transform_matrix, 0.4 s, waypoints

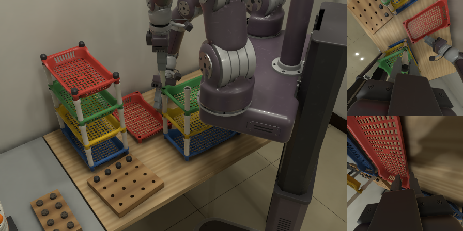R 428 -212 55, -3 60 -80, -44 -73 -52, 25. L 350 -88 349, 0 0 -100, 33 -94 0, 22. Base. Camera -115 901 1037, 31 -70 -64, -92 -38 -2
right matrix: 0.897 -0.441 -0.035 0.428 -0.336 -0.729 0.596 -0.212 -0.288 -0.523 -0.802 0.055; gripper: 0.025
left matrix: 0.943 0.333 0.000 0.350 0.333 -0.943 -0.004 -0.088 -0.001 0.004 -1.000 0.349; gripper: 0.022
base: 0.000 0.000 0.000

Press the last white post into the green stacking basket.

right matrix: 0.897 -0.441 -0.035 0.428 -0.336 -0.730 0.596 -0.213 -0.288 -0.522 -0.803 0.055
left matrix: 0.943 0.333 0.000 0.350 0.333 -0.943 -0.003 -0.089 -0.001 0.003 -1.000 0.330; gripper: 0.000
